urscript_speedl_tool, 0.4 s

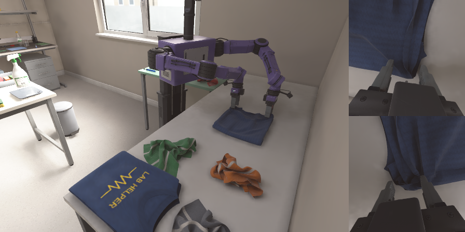R 410 594 1169, 0 99 -12, -58 -10 -81, 58. L 586 593 1048, -1 99 -11, 58 10 81, 58. Base. Camera 1416, 0 50 86, 100 0 0

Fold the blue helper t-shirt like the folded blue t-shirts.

speedl(in_tool([0.000, -0.001, 0.006, 0.00, 0.00, 0.00]), a=5) # right
rq_move(97) # right
speedl(in_tool([0.001, 0.002, 0.021, 0.02, 0.00, 0.00]), a=5) # left
rq_move(99) # left
set_base([0.000, 0.000, 0.000])
